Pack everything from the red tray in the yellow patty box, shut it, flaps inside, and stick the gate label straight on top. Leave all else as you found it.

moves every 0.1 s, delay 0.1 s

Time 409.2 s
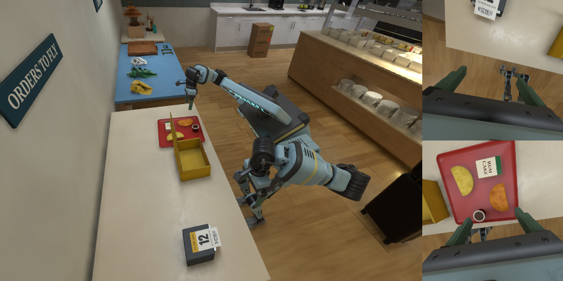C543 R468678531486599491468504595093e520655592 L544656354500600500471500596110e617624343

R498500507504498500500
R499500504503499500500
R500500502
hold
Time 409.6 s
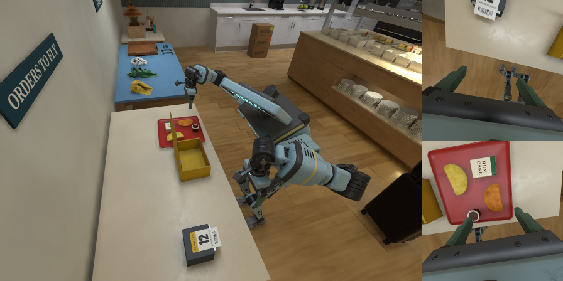C543 R468678533486599495466500594093e520655592 L544656354500600500471500596110e617624343

hold
R499504499
R498510499
R497520498
R496528498500499500497
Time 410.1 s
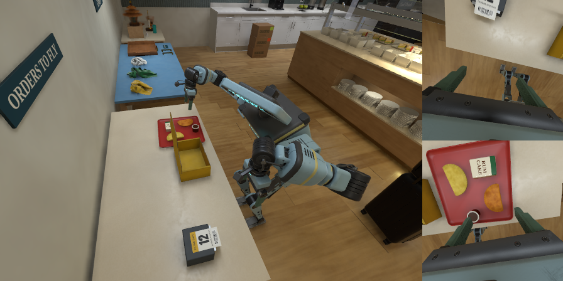C543 R467681533486599495466500594093e520656593 L544656354500600500471500596110e617624343

R494535498500498501500
R493538497500498501497
R494539496
R495538497500499500497
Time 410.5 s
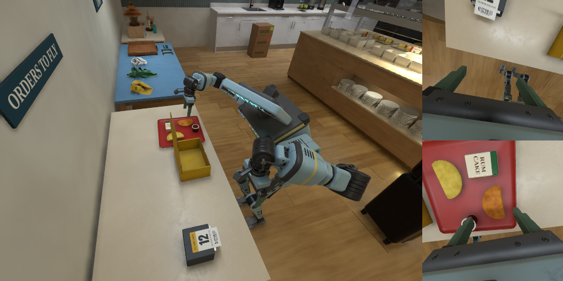C543 R465697532486599495464500593087e520662594 L544656354500600500471500596110e617624343

R496535498
R497531499
R499525500e501504502
R500520500
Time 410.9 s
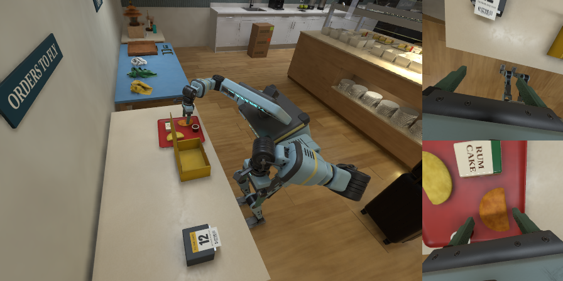C543 R463712531486599495463500593084e520666594 L544656354500600500471500596110e617624343

R500513500
R500508500
R500503500
hold
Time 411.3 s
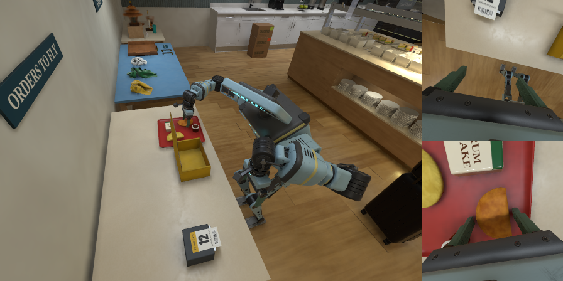C543 R463717531486599495463500593084e520667594 L544656354500600500471500596110e617624343

hold
R500500500500500500497
hold
hold
R500500500500500500497
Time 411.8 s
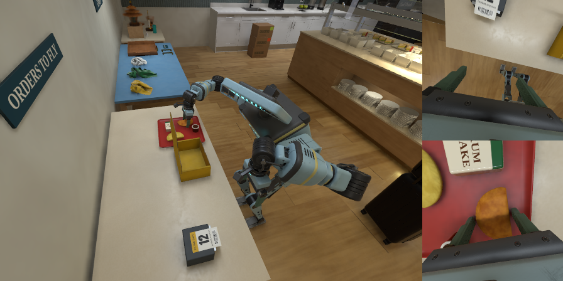C543 R463717531486599495463500593081e520667594 L544656354500600500470500596110e617624343

hold
R500500500500500500497
hold
R500500500500500500497
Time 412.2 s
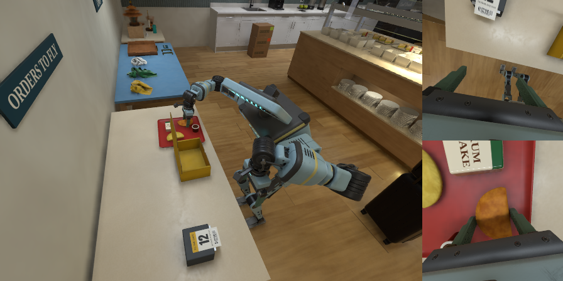C543 R463717531486599495463500593075e520667594 L544656354500600500471500596110e617624343

hold
R500500500500500500497
hold
R500500500500500500497
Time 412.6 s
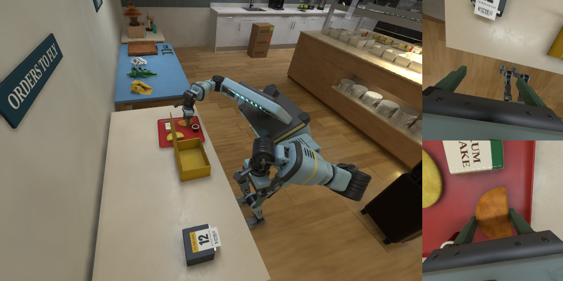C543 R463717531486599495463500593069e520667594 L544656354500600500471500596110e617624343

hold
hold
R500500500500500500497
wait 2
R500496500
R500491499
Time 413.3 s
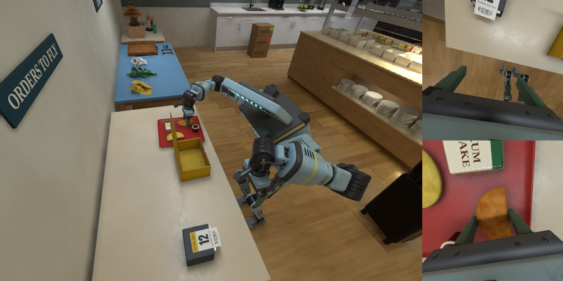C543 R463717531486599495463500593067e520667594 L544656354500600500471500596110e617624343

R500483497
R501475495500500499497
R503468489500501499496
R504465482500501500508
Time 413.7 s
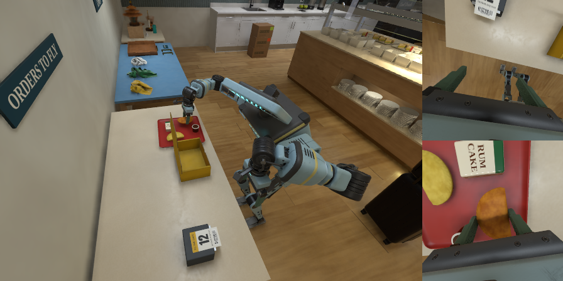C543 R464707529486599495464500593067e518664592 L544656354500600500471500596110e617624343

R506466473500501500500e487483482
R507471465500502500500e484480476
R507477459500503500500
R508484455500503500500
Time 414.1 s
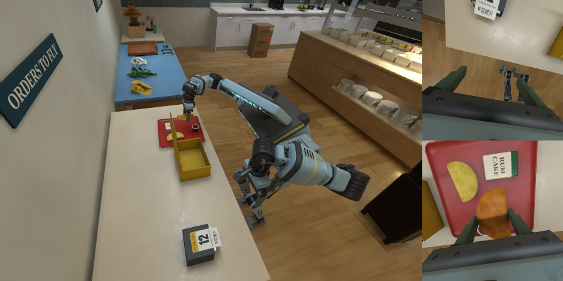C543 R466694514486599495467500594066e511656583 L544656354500600500470500596110e617624344

R509490452500503500500
R510493451
R512497450499501500500e485489462
R512500450e487489460
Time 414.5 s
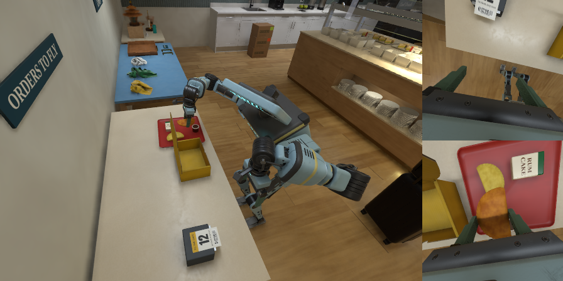C543 R470691492486599496470500595066e502651567 L544656354500600500470500596110e617624344

R513500450
R514501451500500500500
R513502451
R513502451
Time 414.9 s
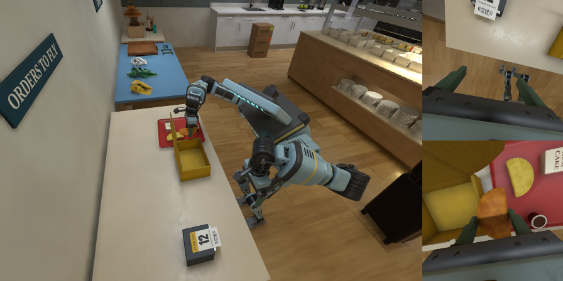C543 R475691470486599496470500595066e497649548 L544656354500600500471500596110e617624344

R514502450e498495454
R513501450e502493455
R513501451500501501500
R513502452
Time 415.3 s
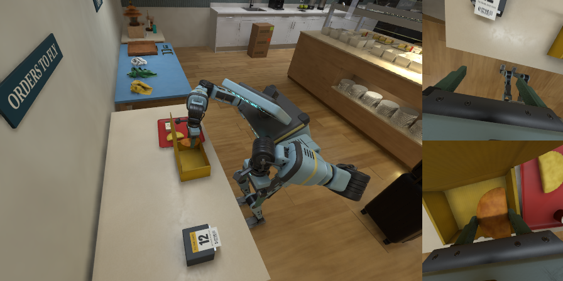C543 R480692448486599496471500596066e497647526 L544656354500600500470500596110e617624344

R512502456
R510501463499500500500
R507500474
R504500485
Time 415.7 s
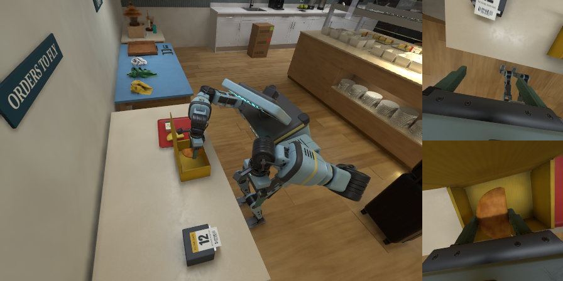C543 R484693431486599496471500596066e499647510 L544656354500600500470500596110e617624344

R502500493
hold
hold
hold
R500504501
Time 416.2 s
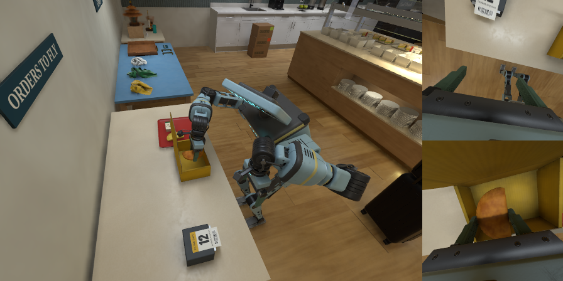C543 R484693429486599495471500596066e500647509 L544656354500600500471500596110e617624344

R499509501
R499518501
R499525502
R500531502500499500500
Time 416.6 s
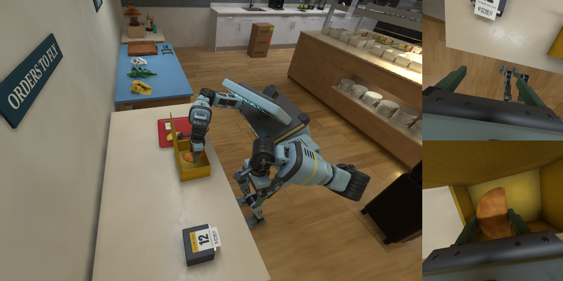C543 R484700430486599496471500596066e498651510 L544656354500600500471500596110e617624344

R499532501
R500530500
R500525500
R500519500
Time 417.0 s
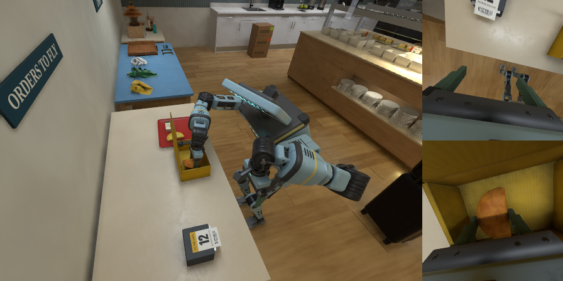C543 R484713430486599495470500596066e497657510 L544656354500600500470500596110e617624344

R500513500
R500507500
R500504500500500500517
R500502500
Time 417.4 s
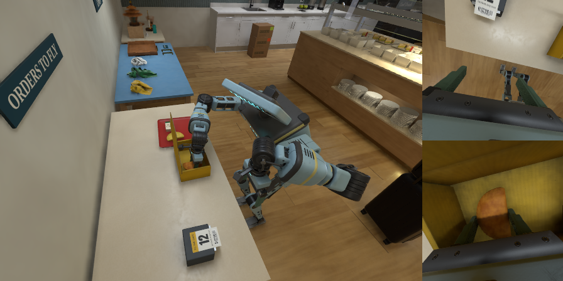C543 R484717430486599495470500596067e496660510 L544656354500600500470500596110e617624344

hold
hold
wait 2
R500496500
R500491500
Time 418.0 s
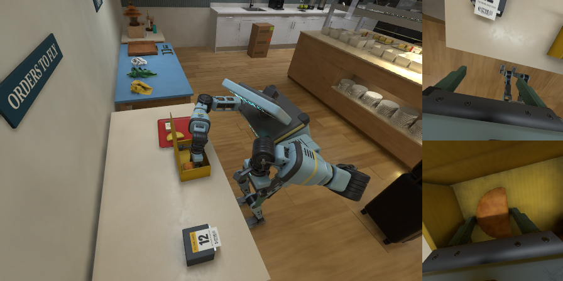C543 R484717430486599495470500596083e496659510 L544656354500600500471500596110e617624344

R500482500e502488500
R500473500e503484500
R500464501e504481499
R500461504500500500503e504480502
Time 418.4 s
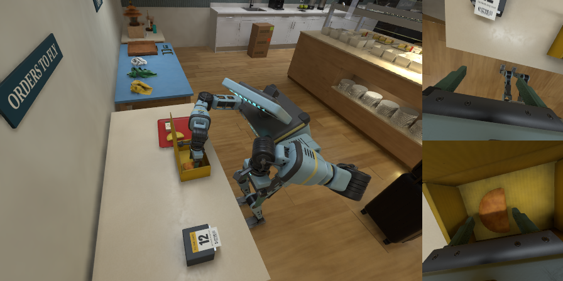C543 R484708430486599495470500596083e498653510 L544656354500600500471500596110e617624343

R497463511500500501500
R494470520500500502500
R492482531499499502500
R489491541499499502504
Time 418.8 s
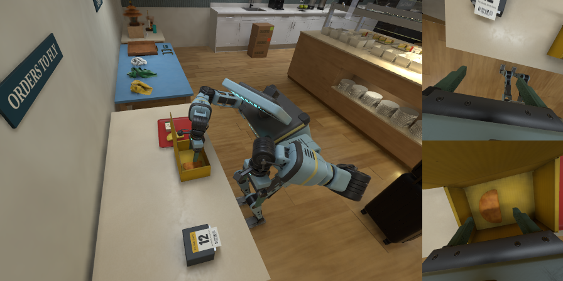C543 R482693437484599495470500595086e497647519 L544656354500600500471500596110e617624343

R487496547499499503500
R487499549499499503500
R487500549499499503500e500500550
R487500549500499502504
